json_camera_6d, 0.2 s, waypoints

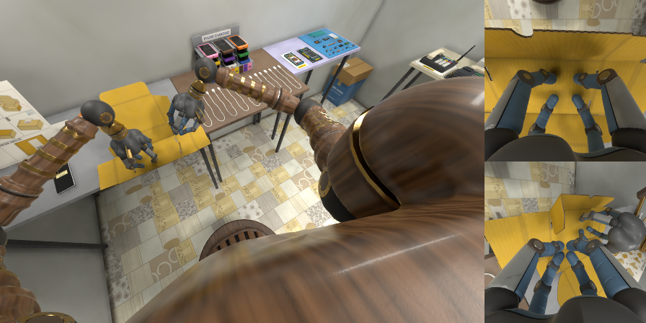R -285 -142 723, -56 64 52, -82 -53 -23, 12, tips 0 -16 179, 17 0 180, 0 16 179, -15 0 179. L -454 -14 757, 0 49 87, -26 84 -47, 50, tips 0 35 179, 36 -1 179, 0 -34 179, -34 0 179. Base. Head -26 61. Camera 1497, 0 -49 -87
{"right": {"position": [-0.285, -0.142, 0.723], "rotation": [-0.129, 0.557, -0.821, -0.820, -0.525, -0.227], "gripper": 0.012, "thumb": [0.000, -0.016, 0.179], "index": [0.017, 0.000, 0.180], "middle": [0.000, 0.016, 0.179], "ring": [-0.015, 0.000, 0.179]}, "left": {"position": [-0.454, -0.014, 0.757], "rotation": [0.967, 0.222, -0.127, -0.256, 0.844, -0.471], "gripper": 0.050, "thumb": [0.000, 0.035, 0.179], "index": [0.036, -0.001, 0.179], "middle": [0.000, -0.034, 0.179], "ring": [-0.034, 0.000, 0.179]}, "base": [0.000, 0.000, 0.000], "head": [-0.460, 1.062]}

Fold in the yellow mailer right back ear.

{"right": {"position": [-0.275, -0.174, 0.762], "rotation": [-0.170, 0.524, -0.834, -0.785, -0.584, -0.207], "gripper": 0.012, "thumb": [0.000, -0.016, 0.179], "index": [0.016, 0.000, 0.179], "middle": [0.000, 0.015, 0.179], "ring": [-0.016, 0.000, 0.179]}, "left": {"position": [-0.453, -0.008, 0.768], "rotation": [0.967, 0.224, -0.121, -0.254, 0.847, -0.466], "gripper": 0.047, "thumb": [0.000, 0.033, 0.179], "index": [0.034, 0.003, 0.179], "middle": [0.000, -0.034, 0.179], "ring": [-0.035, 0.001, 0.179]}, "base": [0.000, 0.000, 0.000], "head": [-0.460, 1.062]}
